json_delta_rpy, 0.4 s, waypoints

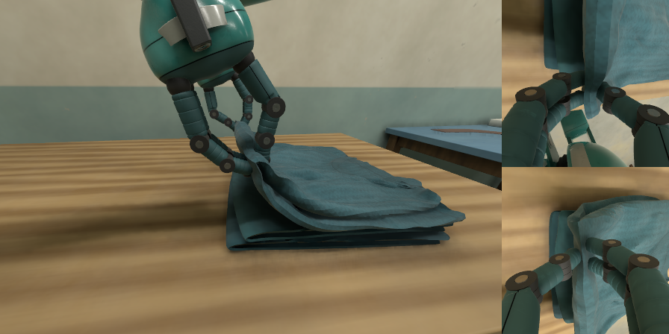R 536 -221 132, -13 -35 -93, -31 -88 37, 3, tips 0 -12 147, 12 8 148, -12 8 148. L 338 -132 130, -12 -33 -94, -31 -88 35, 4, tips 0 16 147, 12 -5 148, -12 -5 147. Base. Head -30 24. Camera 180 -46 197, 79 -46 -41, -50 -87 0

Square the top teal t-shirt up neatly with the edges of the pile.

{"right": {"position": {"x": 2.9, "y": 8.2, "z": -29.0}, "rotation": {"roll": -3.8, "pitch": 1.1, "yaw": -0.1}, "grip": 0.00, "thumb": {"thumb_x": 0.0, "thumb_y": 15.7, "thumb_z": -7.1}, "index": {"index_x": 0.0, "index_y": -12.6, "index_z": -5.3}, "middle": {"middle_x": 0.0, "middle_y": -13.0, "middle_z": -5.8}}, "left": {"position": {"x": 2.3, "y": 7.7, "z": -29.7}, "rotation": {"roll": -3.8, "pitch": 1.8, "yaw": -0.1}, "grip": 0.00, "thumb": {"thumb_x": 0.0, "thumb_y": -17.0, "thumb_z": -6.9}, "index": {"index_x": 0.0, "index_y": 12.4, "index_z": -5.8}, "middle": {"middle_x": 0.0, "middle_y": 11.1, "middle_z": -5.1}}, "head": {"pan": 0.1, "tilt": -0.1}}
